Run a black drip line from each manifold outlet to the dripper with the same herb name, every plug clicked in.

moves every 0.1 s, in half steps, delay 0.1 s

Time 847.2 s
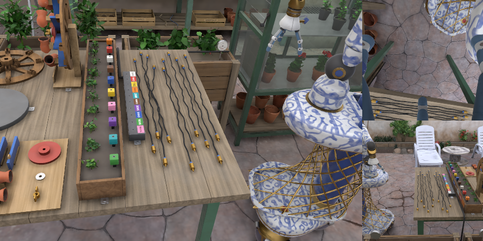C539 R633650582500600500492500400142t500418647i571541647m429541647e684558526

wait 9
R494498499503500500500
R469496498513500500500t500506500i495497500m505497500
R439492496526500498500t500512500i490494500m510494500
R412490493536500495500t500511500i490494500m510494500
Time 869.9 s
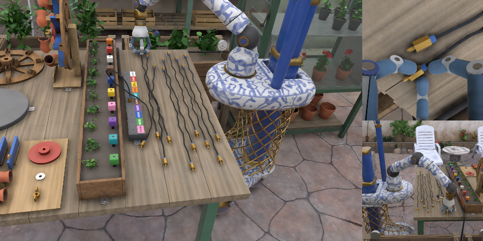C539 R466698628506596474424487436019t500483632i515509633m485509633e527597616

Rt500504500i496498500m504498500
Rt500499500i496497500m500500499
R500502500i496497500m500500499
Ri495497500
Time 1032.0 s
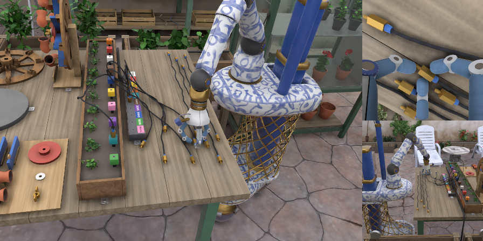C539 R533699462503597476485524596021t500482633i517510633m484509633e560580525

R500500500i496497500m505497500
Ri496497500m500500499
Rt500502499i498499498m502499498
Rt500505497i496499496m505498496
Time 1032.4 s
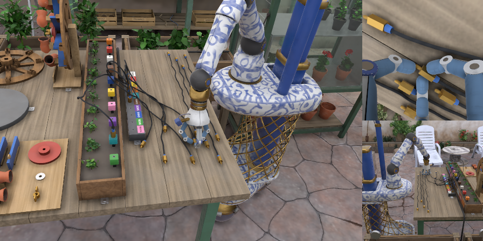C539 R533699462503597476485524596018t500480633i514507633m486507633e560580525

Rt500505498i496499497
Ri495498497m506497497
Rt500502500i494498497m506497497
Rt500502499i493498496m507497496
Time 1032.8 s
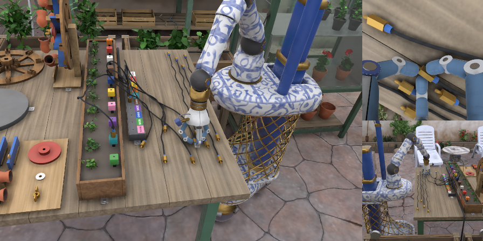C539 R533699462503597476485524596014t500485631i514506632m487506632e560580525

Rt500502499m508498496
Rt500502499i492498495m508498495
Rt500502499i491497494m509497494
Ri490497494m510497494
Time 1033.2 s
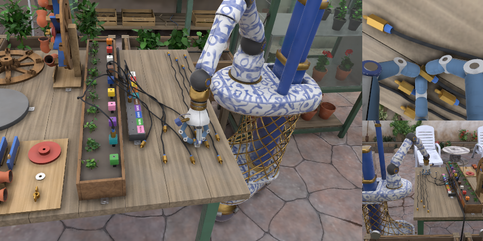C539 R533699462503597476485524596012t500487630i514506632m487505632e560580525

Rt500502499
hold
R502490486m510497493
R504478469
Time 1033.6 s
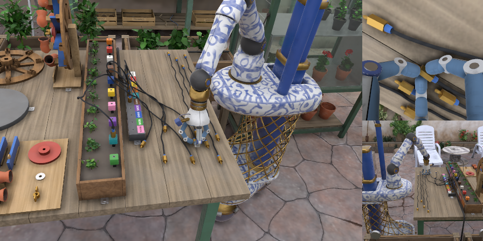C539 R533699461503597476485524596012t500487630i514505632m487505632e560580525

R502472459
R496472455500502500500
R475480456500508500500
R447490462500512500500
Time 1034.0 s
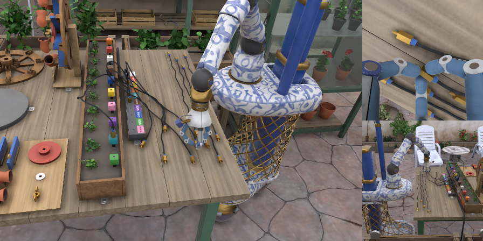C539 R533693452503597476487524596012t500487630i514505632m487505632e563581522

R430496467500514500500
R424498469498516501500
R423500470498518501500i489497493
R423500470498516501500
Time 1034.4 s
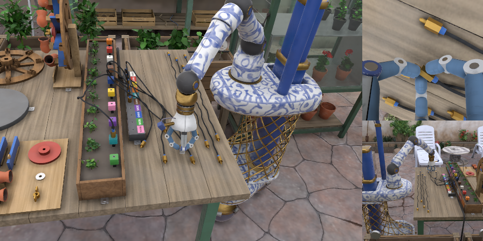C539 R518692444501597477498523597012t500487630i514505632m487505632e558588516

R426500471498516501500
R426500471498516501500
R424500469498518501500m511497493
R423500468498518501500
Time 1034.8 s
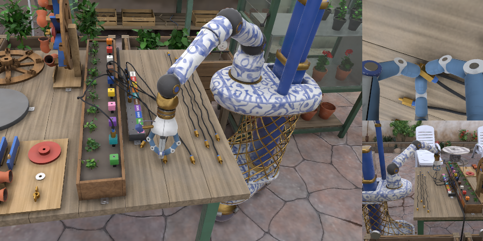C539 R501693438498597477510523597012t500487630i514505632m487505632e552600511

R432506473498514501500
R445514476498512501500
R464522485
R485530494
